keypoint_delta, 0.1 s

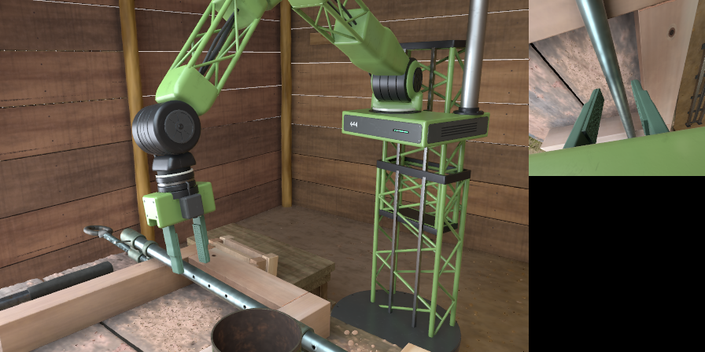R -133 341 695, 13 99 -10, 72 -2 69, 44. Base. Camera 1260, 0 25 97, 100 2 0

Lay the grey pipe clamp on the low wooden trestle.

R509501522465487480464509480 B500500500
